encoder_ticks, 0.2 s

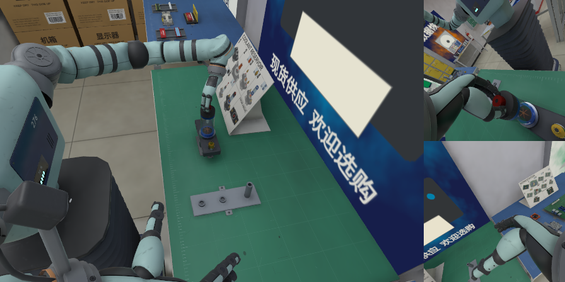R joints -3 93 54 129 -108 91 -89, 364 -305 528, 44 75 -48, 70 -63 -33, 81, tips 13 -10 103, 18 89 104, 3 90 105. L joints 61 50 -39 60 152 -130 -50, 509 279 210, 0 -2 -100, 48 87 -2, 21, tips 15 -23 104, 20 -56 105, 6 -56 105. Torso joints 311. Base. Camera 352 -412 801, 17 65 -74, 98 -22 3
2009,3104,2667,3513,814,3079,1031,81,13,-10,103,18,89,104,3,90,105,2740,2615,1605,2734,3782,565,1479,21,15,-23,104,20,-56,105,6,-56,105,311,0,0,2048

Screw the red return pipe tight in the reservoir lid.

2010,3103,2669,3514,814,3080,1031,81,13,-10,103,18,89,104,3,90,105,2669,2661,1658,2847,3665,748,1570,24,14,-21,104,20,-58,105,6,-58,105,311,0,0,2048
